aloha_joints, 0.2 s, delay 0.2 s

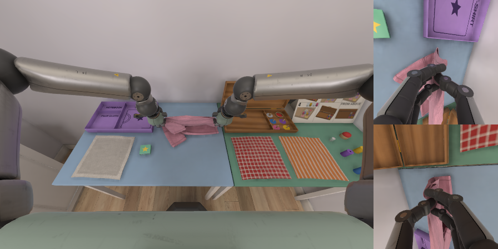R joints 105 38 -117 115 -62 -22 -16, 573 -178 917, 44 0 -90, -90 1 -44, 0, tips 0 -9 143, 23 -12 140, 0 8 149, -23 -6 143. L joints 106 32 -118 115 -62 -21 -11, 571 144 919, 45 0 -90, 90 0 45, 0, tips 0 5 143, 23 10 141, 0 -10 149, -23 4 144. Torso joints 724. Base. Head 0 52. Camera 131 -1 1444, 62 0 -79, 0 -100 0
[1.855, 0.564, -2.054, 2.001, -1.090, -0.373, -0.190, 0.00, 0.000, 0.005, 0.143, 0.023, 0.010, 0.141, 0.000, -0.010, 0.149, -0.023, 0.004, 0.144, 1.839, 0.671, -2.043, 2.014, -1.082, -0.382, -0.282, 0.00, 0.000, -0.009, 0.143, 0.023, -0.012, 0.140, 0.000, 0.008, 0.149, -0.023, -0.006, 0.143, 0.724, 0.000, 0.000, 0.000, -0.002, 0.901]

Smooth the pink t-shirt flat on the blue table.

[1.816, 0.570, -2.104, 2.110, -1.063, -0.578, -0.114, 0.00, 0.000, -0.015, 0.131, 0.023, 0.011, 0.140, 0.000, 0.012, 0.139, -0.023, 0.012, 0.139, 1.788, 0.696, -2.085, 2.126, -1.040, -0.599, -0.234, 0.00, 0.000, 0.010, 0.131, 0.023, -0.013, 0.140, 0.000, -0.014, 0.139, -0.023, -0.013, 0.139, 0.724, 0.000, 0.000, 0.000, -0.002, 0.901]
